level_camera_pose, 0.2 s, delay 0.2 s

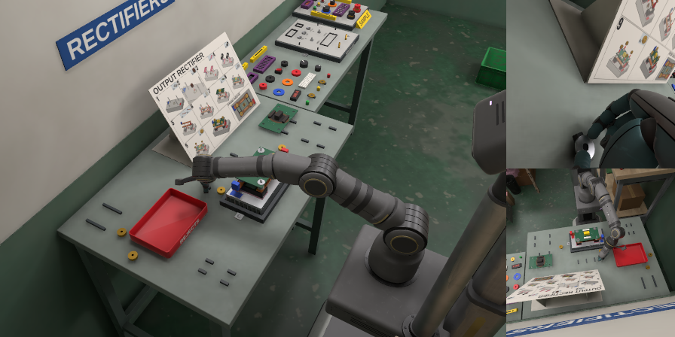R -145 1025 942, 0 100 0, -2 0 100, 8, tips 14 24 91, 15 52 91, 6 36 61. Base. Camera 1032, 0 71 71, 100 0 0
R464756485500600500498500600008t500500500i500500500m500500500 B500500500

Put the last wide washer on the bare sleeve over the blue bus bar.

R464750485500600500498500600000t501506497i501493497m500500496
